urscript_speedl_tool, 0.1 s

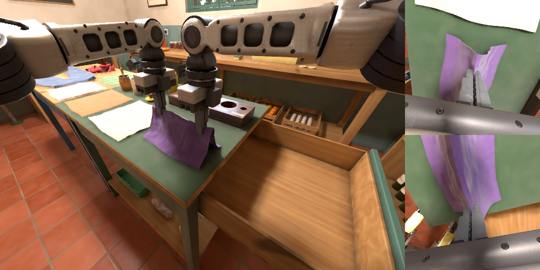R -2 221 343, 0 100 0, 62 0 78, 2. L -135 221 449, 0 100 0, 63 0 78, 2. Base. Head 3 36. Camera 1115, 0 58 81, 100 0 0

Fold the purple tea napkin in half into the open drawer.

speedl(in_tool([-0.001, 0.000, -0.103, 0.00, 0.02, 0.03]), a=5) # right
rq_move(255) # right
speedl(in_tool([-0.001, -0.001, -0.101, 0.00, 0.00, 0.00]), a=5) # left
rq_move(252) # left
set_base([0.000, 0.000, 0.00])
set_head([0.00, 0.00])
